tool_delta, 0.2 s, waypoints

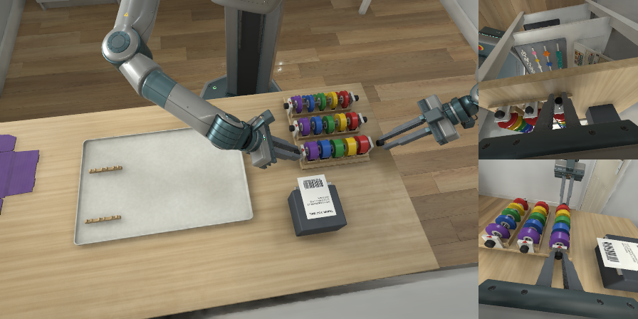R 173 741 377, 76 64 11, 15 0 -99, 18. L 458 746 418, -66 74 -9, 14 0 -99, 19. Base. Camera 786, 2 90 43, 100 -2 0

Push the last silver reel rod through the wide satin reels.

R505500505500500500482 L500500500500500500481 B500500500
